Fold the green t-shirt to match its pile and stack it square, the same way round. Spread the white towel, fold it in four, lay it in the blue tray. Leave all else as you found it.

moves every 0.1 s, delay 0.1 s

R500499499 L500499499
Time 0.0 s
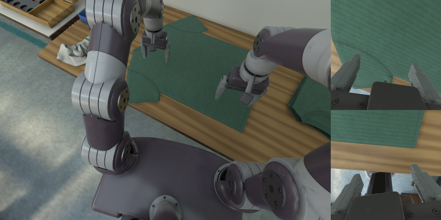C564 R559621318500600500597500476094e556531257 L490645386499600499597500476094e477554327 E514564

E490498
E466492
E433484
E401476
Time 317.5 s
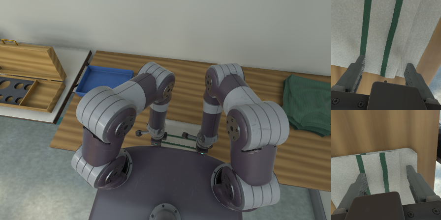C562 R546717306500600501484501401076e543592321 L492718315500600502484502401076e495591318 E508562

R499507499 L499508499
R500508499 L499508499
R500507499 L500507499
R500505499 L500505499
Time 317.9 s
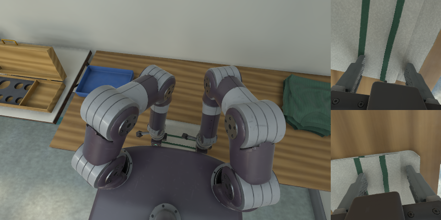C562 R546721306501600501484502401076e543596322 L492721315500600502484502401076e496594319 E508562

hold
hold
hold
hold
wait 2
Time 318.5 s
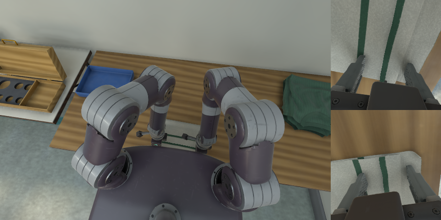C562 R546722306501600501484501401076e543597322 L492722316500600501484501401076e496595319 E508562

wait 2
R500501500
R500502500501500500494 L500503500501500499493
R500502501 L500502501
R500502503501500500490 L501502503501500500492
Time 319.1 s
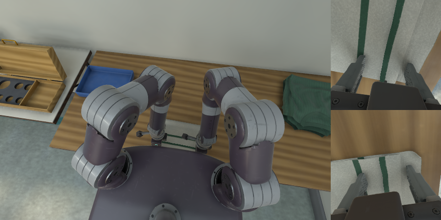C562 R546722306501600501484502401070e543597322 L492722316500600501484501401070e495595320 E508562

R500502504 L501502504
R500502504501500500490 L501502504501500499494
R501502504501500500490 L501502504
R501502504501500500496 L500502504501500500494
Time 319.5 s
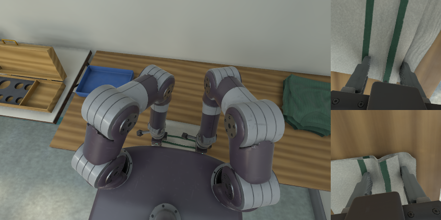C562 R546722307500600501484501401056e543597323 L492722317500600501484501401057e495595320 E508562

R501502504 L500502505
R500502504500500500493 L501502504501500500494
R500502504 L501502504
R501502504501500500495 L501502504501500499494
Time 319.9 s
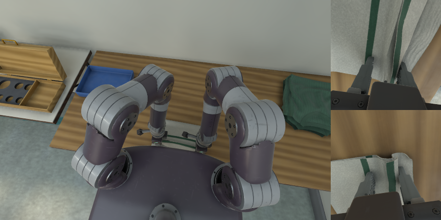C562 R547722309500600501484501401045e544597323 L493722318500600501484501401046e495595321 E508562

R501502504 L501502505
R500502503500500500493 L501502505501500500493
R500502504 L501502505
R501502503 L501502504
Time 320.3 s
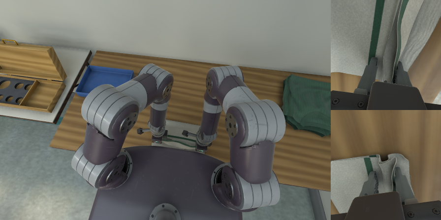C562 R547722310500600501484501401033e545596323 L493722320500600502484502401033e495595321 E508562

R501502502
L500502502
hold
hold
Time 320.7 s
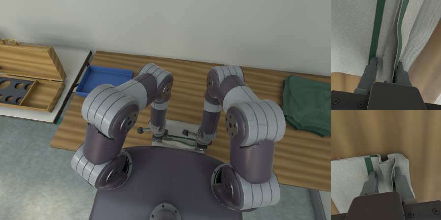C562 R547722311500600502484502401033e545596323 L493722321500600502484502401033e495595321 E508562

hold
hold
hold
hold
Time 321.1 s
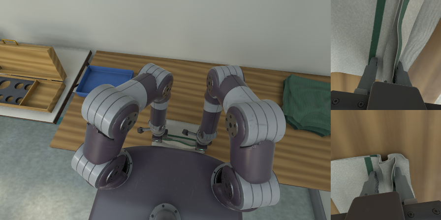C562 R547722311500600502484502401033e545596323 L493722321500600502484502401033e494595321 E508562

hold
hold
hold
hold
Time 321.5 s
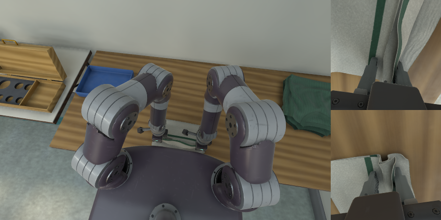C562 R547722311500600501484502401033e545596323 L493722321500600502484502401033e494595321 E508562

hold
hold
hold
hold
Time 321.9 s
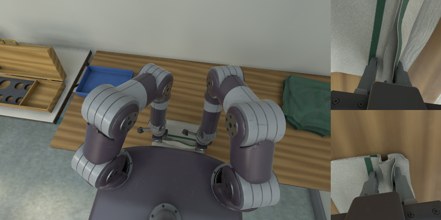C562 R547722311500600501484502401033e545596323 L493722321500600502484502401033e494595321 E508562

hold
R500502498501500500507 L500502499500500500507
R500502497501500500513 L499502497500500500513
R499502495 L499502496
R499502496500500500506 L499502495500500500506
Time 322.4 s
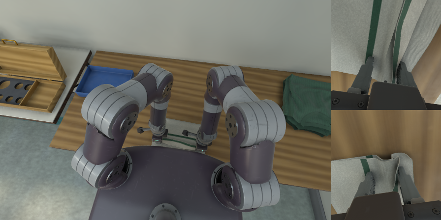C562 R547722310500600502484502401046e545596323 L493722320500600501485501401046e494595321 E508562

R499502496 L499502495
R499502496501500500506 L499502495501500500506
R499502495 L499502495
R499502496 L500502495
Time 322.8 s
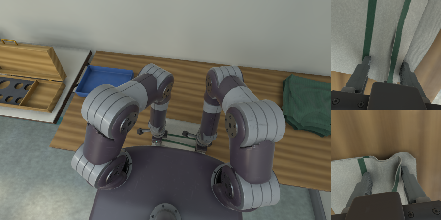C562 R547722309500600502484502401058e544597323 L493722319500600501484501401057e495595320 E508562

R499502497
hold
L499502499
hold
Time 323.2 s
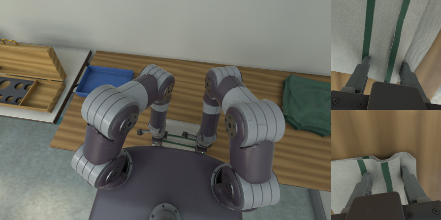C562 R547722308500600501484501401058e544597323 L493722318500600501484501401058e495595320 E508562

hold
hold
hold
hold
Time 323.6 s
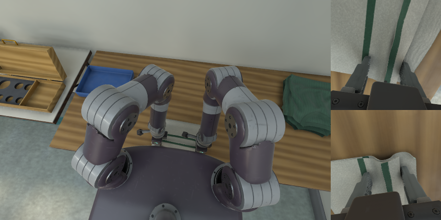C562 R546722308500600501484501401058e544597323 L492722318500600501484501401058e495595320 E508562

hold
R500502500
hold
hold
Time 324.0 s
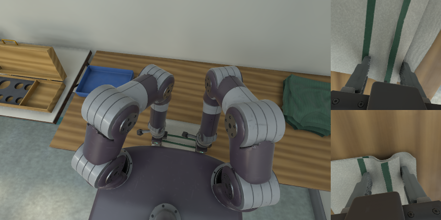C562 R546722308500600501484501401058e544597323 L493722318500600501485501401058e495595320 E508562

hold
hold
hold
hold
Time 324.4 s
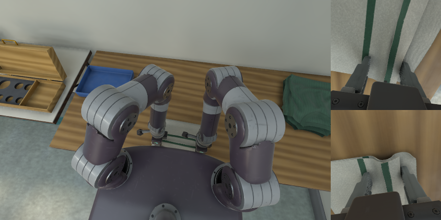C562 R546722308500600501484501401058e544597323 L492722318500600501485501401058e495595320 E508562

hold
hold
hold
hold
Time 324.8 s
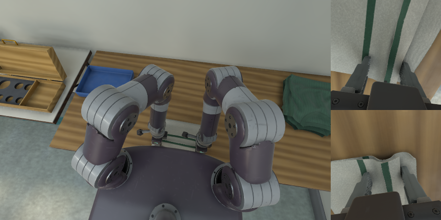C562 R546722308500600501484501401058e544597323 L493722318500600501485501401058e495595320 E508562

hold
hold
hold
hold
hold
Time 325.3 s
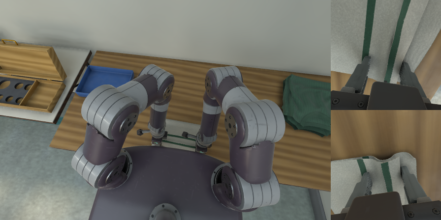C562 R546722308500600501484501401058e544597323 L493722318500600501485501401058e495595320 E508562

hold
hold
hold
hold
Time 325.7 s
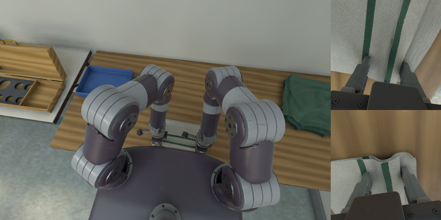C562 R546722308500600501484501401058e544597323 L492722318500600501485501401058e495595320 E508562

hold
hold
hold
hold
hold
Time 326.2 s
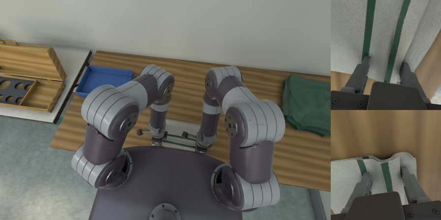C562 R546722308500600501484501401058e544597323 L493722318500600501485501401058e495595320 E508562

hold
hold
hold
hold
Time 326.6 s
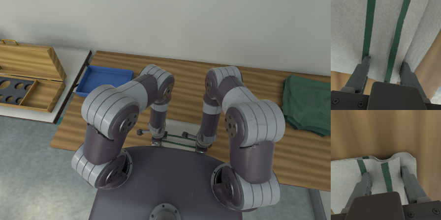C562 R546722308500600501484501401058e544597323 L493722318500600501485501401058e495595320 E508562

hold
hold
hold
hold
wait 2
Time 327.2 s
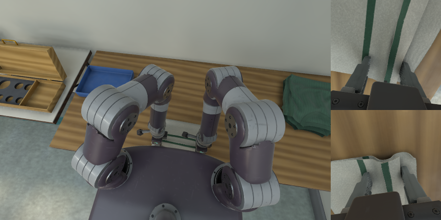C562 R546722308500600501484501401058e544597323 L493722318500600501485501401058e495595320 E508562

hold
hold
hold
hold
hold
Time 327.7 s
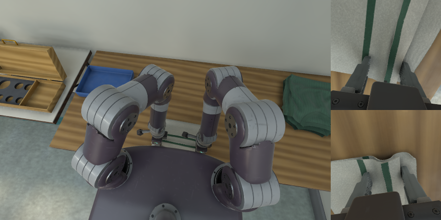C562 R546722308500600501484501401058e544597323 L493722318500600501485501401058e495595320 E508562

L499500499
L498497499500500500497
L497493500500500500496
L497490500
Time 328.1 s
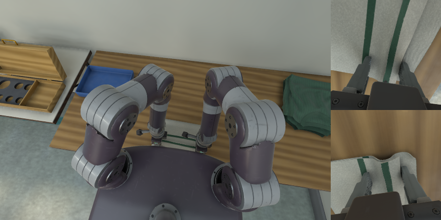C562 R547722308500600501484501401058e544597322 L492721318500600501485501401054e495595320 E508562

L497491499500500500500
L497493498499500500500
hold
L500499500500500500503
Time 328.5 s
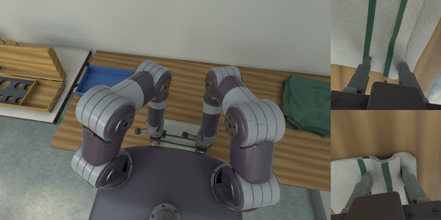C562 R547722308500600501484501401058e544597323 L491718318500600500485500401054e493591320 E508562

hold
hold
hold
hold
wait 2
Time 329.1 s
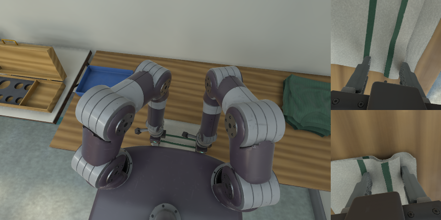C562 R547722308500600501484501401058e544597323 L491718318500600500485500401057e493591320 E508562

hold
hold
hold
hold
hold
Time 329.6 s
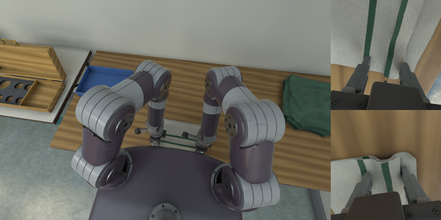C562 R547722308500600501484501401058e544597323 L491718318500600500485500401057e493591320 E508562

hold
hold
hold
hold
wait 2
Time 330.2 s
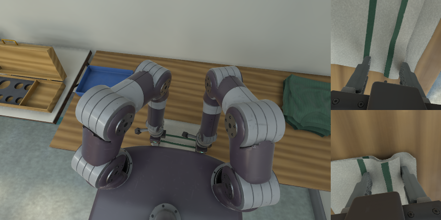C562 R547722308500600501484501401058e544597323 L491718318500600500485500401057e493591320 E508562

hold
hold
hold
hold
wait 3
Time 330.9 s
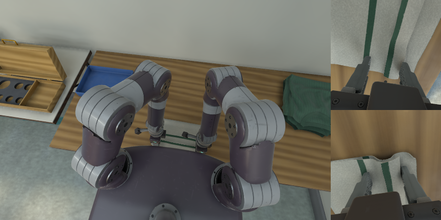C562 R547722308500600501484501401058e544597323 L491718318500600500485500401057e493591320 E508562

hold
hold
hold
hold
hold
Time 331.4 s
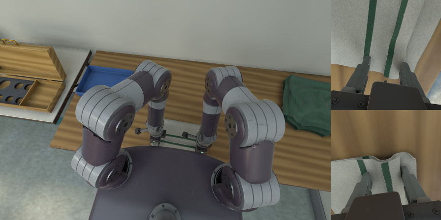C562 R547722308500600501484501401058e544597323 L491718318500600500485500401057e493591320 E508562

hold
hold
hold
hold
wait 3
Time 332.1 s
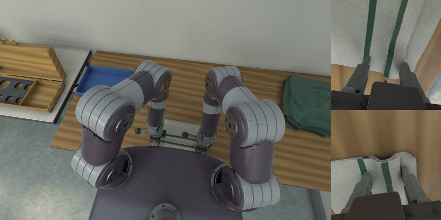C562 R547722308500600501484501401058e544597323 L491718318500600500485500401057e493591320 E508562

hold
hold
hold
hold
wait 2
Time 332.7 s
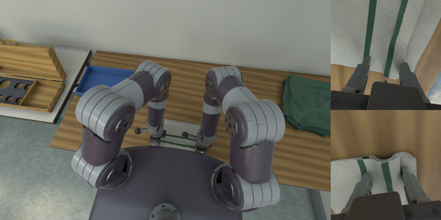C562 R547722308500600501484501401058e544597323 L491718318500600500485500401057e493591320 E508562

hold
hold
hold
hold
L498500497500500500497
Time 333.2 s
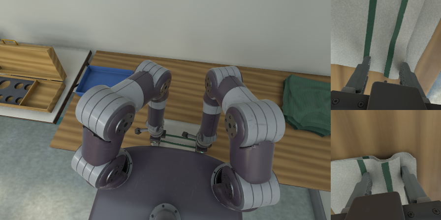C562 R547722308500600501484501401058e544597323 L491718318500600500485500401057e493591320 E508562

L495501495
L494502493
L494503493500500500496
L497504495
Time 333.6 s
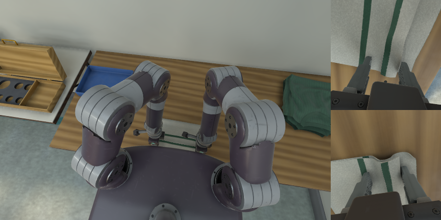C562 R547722308500600501484501401058e544597323 L489719316500600500485500401050e493592320 E508562

L499505498
L500505499
L500504498500500500491
hold
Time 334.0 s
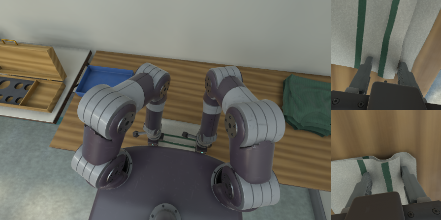C562 R547722308500600501484501401058e544597323 L488721315500600500485500401041e492594321 E508562

L500500497500500500493
L500499496
L499499496500500500492
L499499496
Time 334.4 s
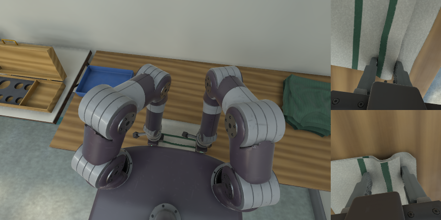C562 R547722308500600501484501401058e544597323 L488721314500600500484500401026e493595320 E508562

L499498496500500500490
L499498496500500500490
L500498496500500500492
L500498496
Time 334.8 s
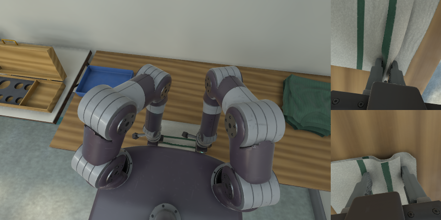C562 R547722308500600501484501401058e544597323 L488721312500600500484500401008e493594320 E508562

L499498497500500500497
L499499497
L500499497
hold
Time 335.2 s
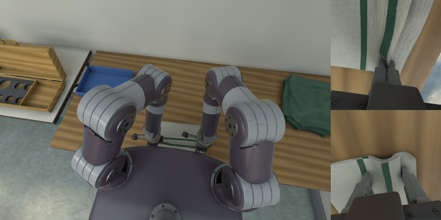C562 R547722308500600501484501401058e544597323 L488720311500600500484500401006e494594319 E508562

L500499498
hold
L500499499
L500497499
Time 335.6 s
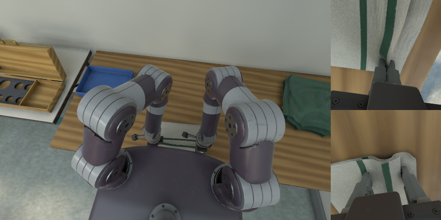C562 R547722308500600501484501401058e544597323 L488720311500600500484500401006e494594319 E508562

L500495498
L500493497
L499492497
L499493498
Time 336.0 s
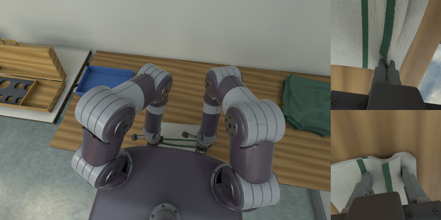C562 R547722308500600501484501401058e544597323 L488717310500600500484500401006e494591318 E508562

L499495497
hold
hold
hold
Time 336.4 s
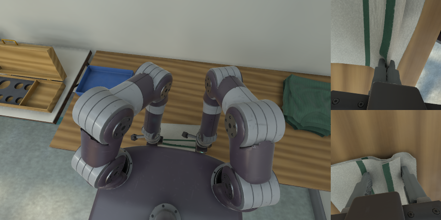C562 R547722308500600501484501401058e544597323 L487716309500600500484500401006e494590317 E508562

hold
hold
hold
hold
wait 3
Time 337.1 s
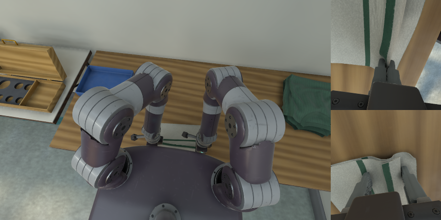C562 R547722308500600501484501401058e544597323 L487716309500600500484500401006e494590318 E508562

hold
hold
hold
hold
hold
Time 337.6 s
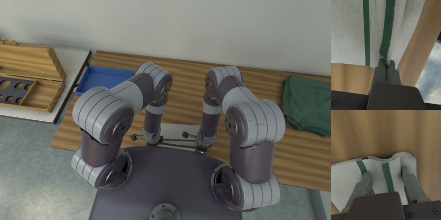C562 R547722308500600501484501401058e544597323 L487716309500600500484500401006e494590318 E508562

hold
hold
hold
hold
hold
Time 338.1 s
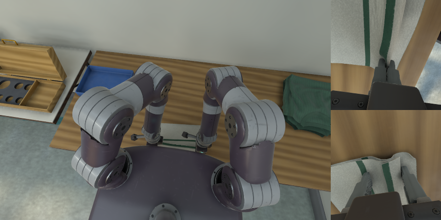C562 R547722308500600501484501401058e544597323 L487716309500600500484500401006e494590318 E508562

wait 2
R499499499500500500500
R499496499500500500503
R498493499500500500500
R496491499499500500500 L500499499
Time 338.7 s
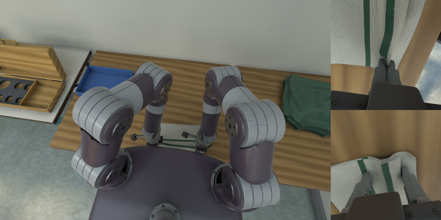C562 R546721308500600501484501401061e543596322 L487716309500600500484500401006e493590317 E508562

R494491499
R492493500
R490495499
R489496498
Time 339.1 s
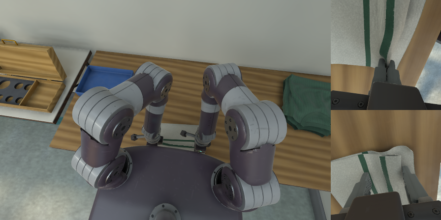C562 R543717308500600500484500401061e539592321 L487716309500600500484500401006e494590317 E508562

R490497498
R493497499
hold
hold
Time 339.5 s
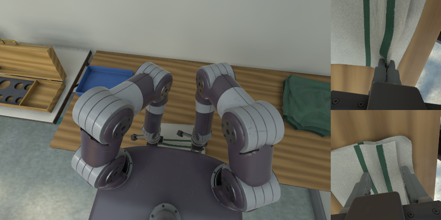C562 R540716307500600500484500401061e536591320 L487716309500600500484500401006e494590317 E508562

R500500499
hold
hold
hold
R497500498500500500497
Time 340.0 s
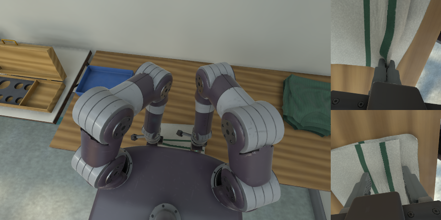C562 R540716308500600500484500401061e536591320 L487716309500600500484500401006e494590317 E508562

R493501497
R489502496
R487502495
R489502495
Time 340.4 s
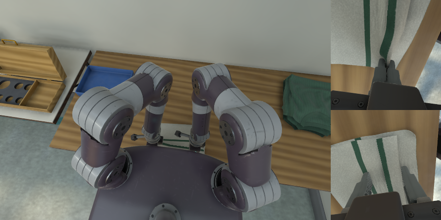C562 R537717307500600500484500401058e532592319 L487716309500600500484500401006e493590317 E508562

R492503496500500500497
R496504497
R498504498
R500503499
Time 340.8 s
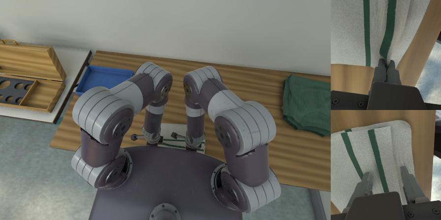C562 R533719305501600500484500401055e528593317 L487716309500600500484500401006e494590317 E508562

R500503499501500501496
R500503498
R500502498500500500494
R500501498
